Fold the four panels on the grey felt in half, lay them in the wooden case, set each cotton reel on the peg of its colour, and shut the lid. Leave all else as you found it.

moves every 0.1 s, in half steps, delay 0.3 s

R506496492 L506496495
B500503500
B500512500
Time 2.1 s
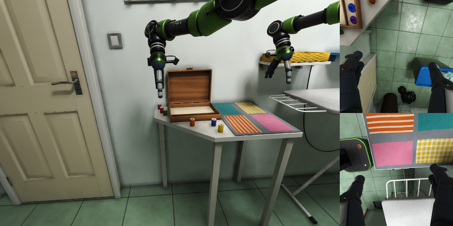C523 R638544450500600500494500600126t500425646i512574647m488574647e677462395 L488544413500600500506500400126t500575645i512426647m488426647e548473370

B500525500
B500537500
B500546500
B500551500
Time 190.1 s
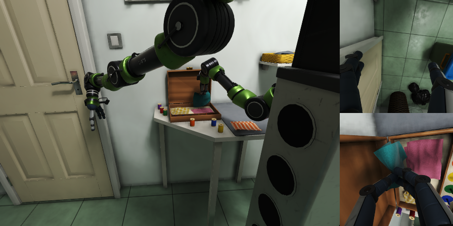C523 R552575505498594534504534406000t500495646i512503648m488503647e596565402 L395597450500600500506500400126t500575645i512426647m488426647e454524407

R503506494
R504514488504500501500
R502520486506500499500
R503528480510500499500
R503532478510500499500
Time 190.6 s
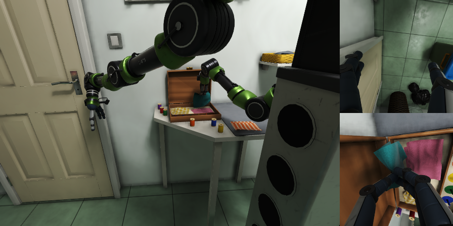C523 R552576504498594535504535406000t500495646i512503648m488503647e596565401 L395597450500600500506500400126t500575645i512426647m488426647e454524407

R504532474512498502500
R506532473512500502500
R504532470512500502500
R504530470512500502500
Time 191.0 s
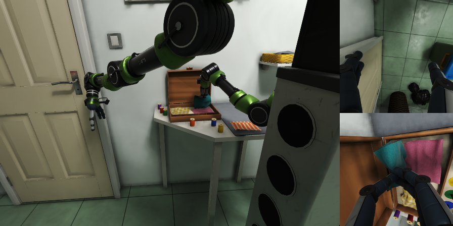C523 R553581502498592539504539408000t500495646i512503648m488503647e597569397 L395597450500600500506500400126t500575645i512426647m488426647e454524407

R503530468510500499500
R503528466510500499500
R503526464510500501500
R505524464512500502500
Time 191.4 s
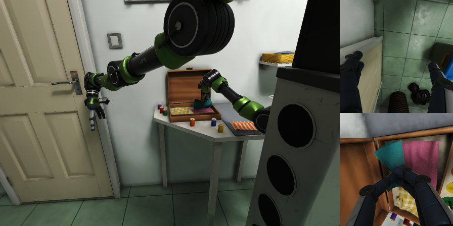C523 R553586497497589545504545411000t500495646i512503648m488503647e601573390 L395597450500600500506500400126t500575645i512426647m488426647e454524407

R506524462512500502500
R504522462512500500500
R503518464512500500500
R503516468510500501500
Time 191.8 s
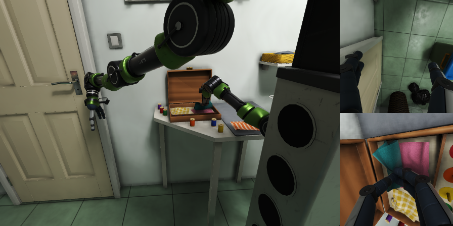C523 R553590492497587550504550414000t500495646i512503648m488503647e604577383 L395597450500600500506500400126t500575645i512426647m488426647e454524407

R504512474508500501500
R505508481506500501500
R504504486
hold
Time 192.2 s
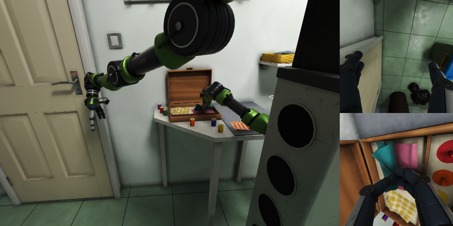C523 R553593487497584555504555417000t500495646i512503648m488503647e607581376 L395597450500600500506500400126t500575645i512426647m488426647e454524407

hold
hold
Ri500474484
Rt500520487i500483490m500485491
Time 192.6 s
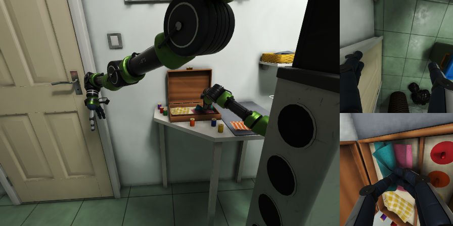C523 R554594485497582557504557418000t500495646i512503648m488503647e609582374 L395597450500600500506500400126t500575645i512426647m488426647e454524407

Rt500501496i500501496m500502497
Rt500487500i500514499m500513500
Rt500484501i500515500m500516501
Rt500484502i500515501
Rt500494500i500506500m500506500
Rm500502500
Ri500499500
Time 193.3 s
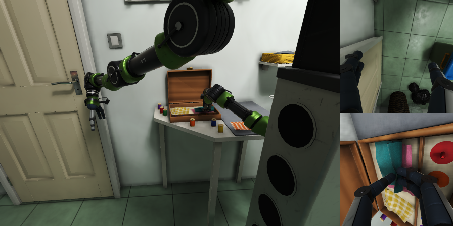C523 R554594485497582557504557418009t500486645i512512646m488512646e609582374 L395597450500600500506500400126t500575645i512426647m488426647e454524407

Rt500501500
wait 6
R501494494
R501488490498500500500
R501478482492500501500
R503468480486500500500
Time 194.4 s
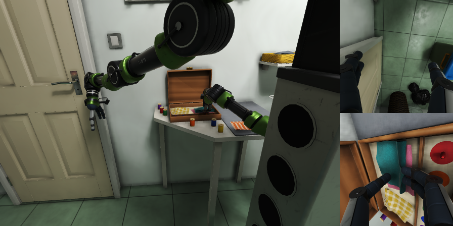C523 R554594485497582557504557418020t500481645i512518647m488518646e609582374 L395597450500600500506500400126t500575645i512426647m488426647e454524407

R505460482480500499500
R506458489476500498500
R507460495472500498500
R508464499470500498500
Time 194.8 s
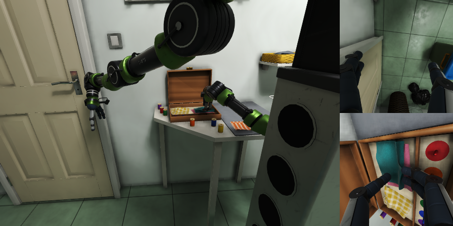C523 R554591483497585553504553415020t500481645i512518647m488518646e608581374 L395597450500600500506500400126t500575645i512426647m488426647e454524407

R510468501470500498500
R510470503470500498500
R511474506470500498500
R512476512470500498500
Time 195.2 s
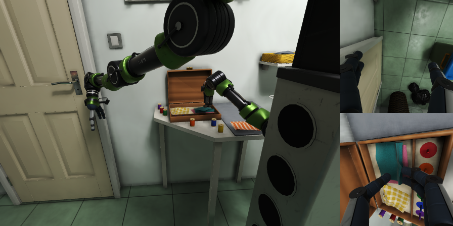C523 R555585482498592540504540408020t500481645i512518647m488518646e605579380 L395597450500600500506500400126t500575645i512426647m488426647e454524407

R514478516472500500500
R514480518474500500500
R514486516478500499500
R510490514484500500500
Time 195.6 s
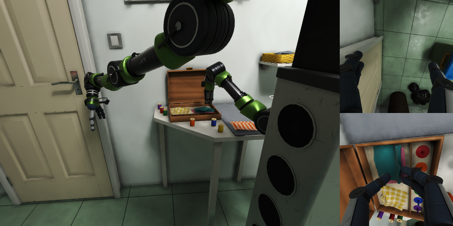C523 R556582483499597524505524403020t500481645i512518647m488518646e601574388 L395597450500600500506500400126t500575645i512426647m488426647e454524407

R507494507490500499500
R504496503
hold
hold
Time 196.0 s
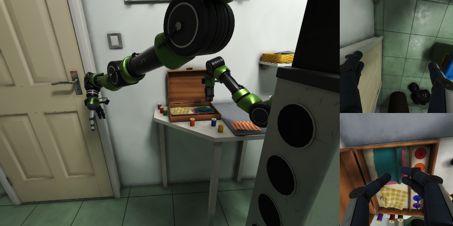C523 R558580485499599512505512401020t500481645i512518647m488518646e599569396 L395597450500600500506500400126t500575645i512426647m488426647e454524407

R500504502496500501500t500504500i500496500m500496500
R495510505492500501500t500505500i500495500m500495500
R490518511488500500500i500495500
R486524512486500500500t500505500i500495500m500495500
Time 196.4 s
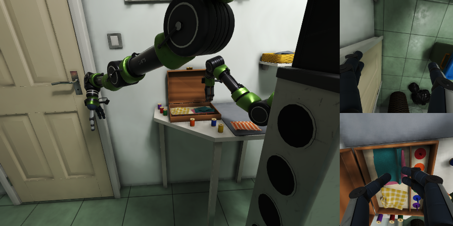C523 R558579485500599511505511401020t500481645i512518647m488518646e598569398 L395597450500600500506500400126t500575645i512426647m488426647e454524407

R486528510486500500500t500505500i500495500m500495500
R489532506490500501500t500505500i500495500m500495500
R492534501t500505500i500495500m500495500
R494534499t500505500i500495500m500495500
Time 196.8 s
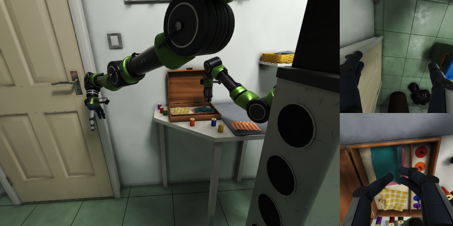C523 R556583487500600504505504400008t500487645i512512647m488513647e597566400 L395597450500600500506500400126t500575645i512426647m488426647e454524407

R497532495t500502500i500498500m500498500
R499526496500500500500t500507497i500494498m500494498
Rt500517491i500486494m500487494
Rt500525484i500479489m500480489
